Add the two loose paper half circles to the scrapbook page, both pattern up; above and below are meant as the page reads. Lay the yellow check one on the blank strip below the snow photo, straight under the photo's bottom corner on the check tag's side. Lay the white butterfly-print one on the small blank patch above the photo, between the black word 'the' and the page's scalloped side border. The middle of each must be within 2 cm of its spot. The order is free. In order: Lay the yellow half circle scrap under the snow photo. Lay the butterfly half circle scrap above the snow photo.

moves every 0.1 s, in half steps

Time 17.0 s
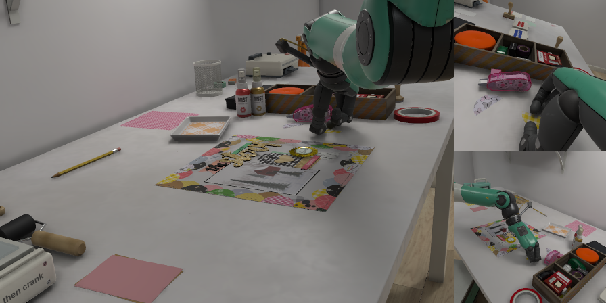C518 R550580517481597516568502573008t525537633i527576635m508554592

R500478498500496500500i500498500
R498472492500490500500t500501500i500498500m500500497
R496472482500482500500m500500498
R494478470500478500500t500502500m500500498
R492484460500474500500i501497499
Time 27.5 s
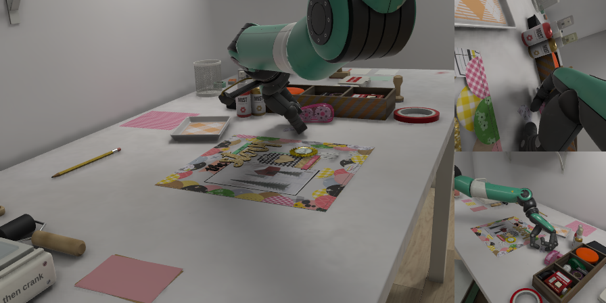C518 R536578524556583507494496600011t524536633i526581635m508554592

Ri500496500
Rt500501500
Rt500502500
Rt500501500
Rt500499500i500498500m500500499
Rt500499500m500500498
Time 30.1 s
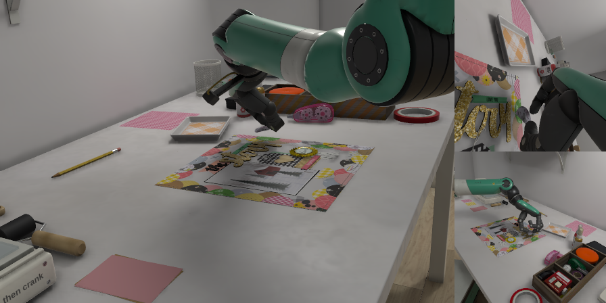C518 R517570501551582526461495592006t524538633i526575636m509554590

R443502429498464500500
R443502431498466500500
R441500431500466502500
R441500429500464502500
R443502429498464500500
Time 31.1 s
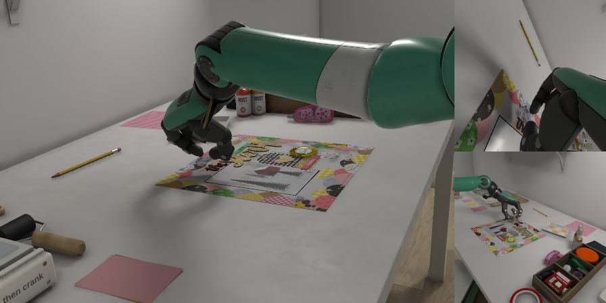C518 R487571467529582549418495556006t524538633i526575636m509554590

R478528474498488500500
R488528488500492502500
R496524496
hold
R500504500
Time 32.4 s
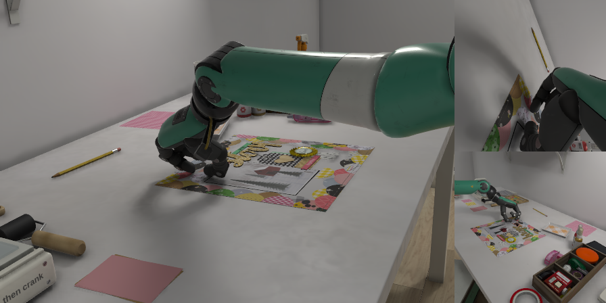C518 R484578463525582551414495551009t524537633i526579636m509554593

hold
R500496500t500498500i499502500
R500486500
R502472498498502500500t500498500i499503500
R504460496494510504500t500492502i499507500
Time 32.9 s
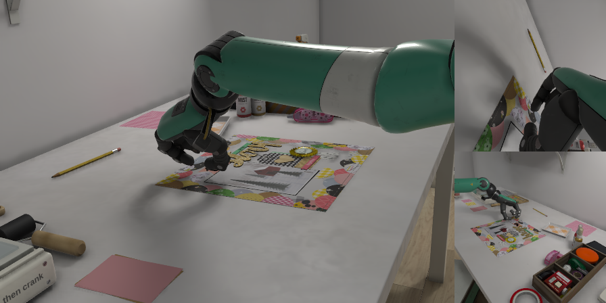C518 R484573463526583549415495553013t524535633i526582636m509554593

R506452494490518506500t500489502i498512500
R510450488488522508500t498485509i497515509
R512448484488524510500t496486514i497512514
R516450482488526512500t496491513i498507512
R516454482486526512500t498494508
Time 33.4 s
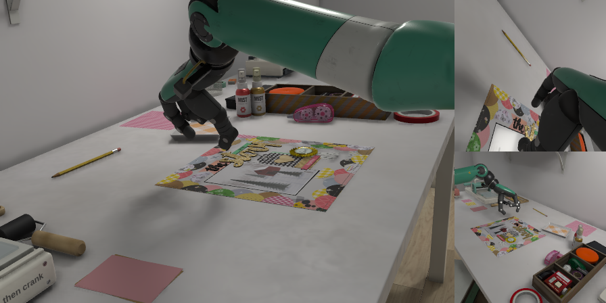C518 R487560458525591533429494571041t520515649i522600650m509554593

R516456482488524510500t498498503i499502503
R514460482490522510500t500499500
R512466484492518508500
R510470486494514506500t502501499
R508476488496510504500t501500500
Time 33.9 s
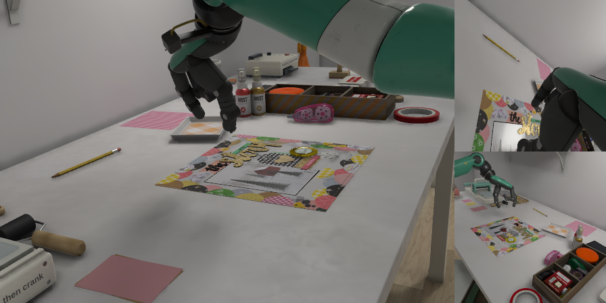C518 R491550453522595522443494582043t521515650i521602652m509554593

R506484492498506502500t500499501
R504492496t500499500
R502498500500502500500
hold
R498500500
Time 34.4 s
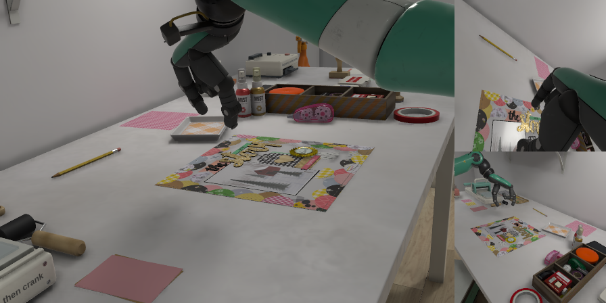C518 R492549452522595521446494584043t521514650i521602652m509554593

hold
Rt500501500
hold
hold
Rt500499500
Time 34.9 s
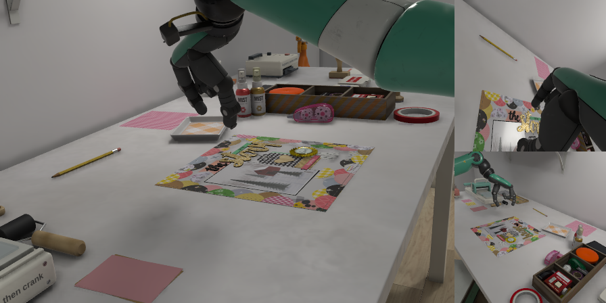C518 R491549452522595521446494584042t521515650i521602652m509554593

hold
hold
hold
hold
hold
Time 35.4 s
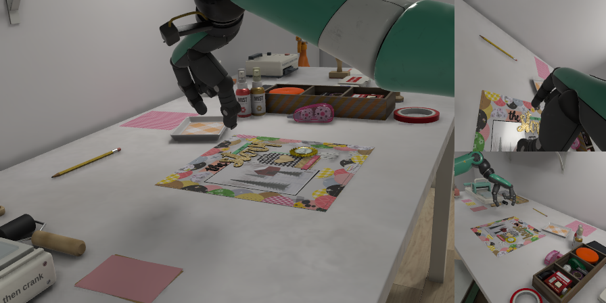C518 R491549452522595521446494584043t521514650i521602652m509554593

done
